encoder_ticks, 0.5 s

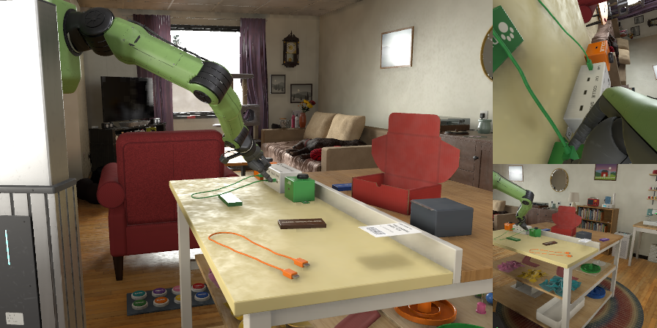R joints -31 65 89 -27 28, 368 -608 82, 7 -65 -76, 99 14 -4, 5, tips 14 32 124, 16 59 126, 7 44 65, -10 41 57. Torso joints 801. Base. Camera -1146 -687 387, 98 10 -17, 10 -99 -1
1694,2783,3057,1740,2363,5,14,32,124,16,59,126,7,44,65,-10,41,57,801,0,0,2048

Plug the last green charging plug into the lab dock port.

1559,2928,3110,1755,2444,0,16,45,120,18,45,121,7,45,63,-10,43,55,801,0,0,2048
